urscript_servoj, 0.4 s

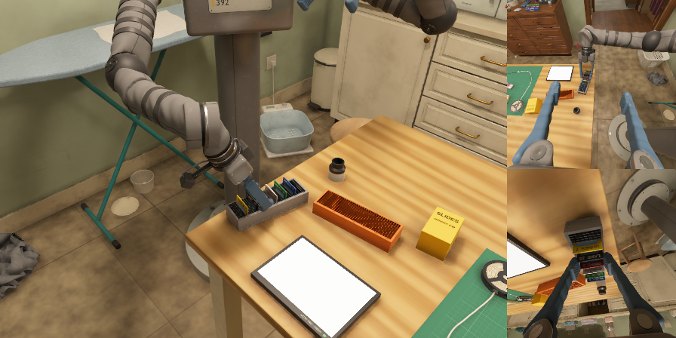R joints 59 14 -51 60 -141 112 68, 614 -40 55, -16 44 -88, -94 -35 0, 49. L joints 54 50 -11 144 -127 113 -25, 398 150 396, 49 -60 -63, -85 -49 -20, 124. Camera 1285 -156 669, -77 12 -62, 16 99 -1
servoj([1.0378, 0.2431, -0.8860, 1.0414, -2.4531, 1.9532, 1.1792]) # right
rq_move(154) # right
servoj([0.9493, 0.8755, -0.1932, 2.5100, -2.2120, 1.9757, -0.4387]) # left
rq_move(0) # left

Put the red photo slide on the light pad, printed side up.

servoj([1.0831, 0.2615, -0.8936, 1.0925, -2.4418, 2.0097, 1.2067]) # right
rq_move(165) # right
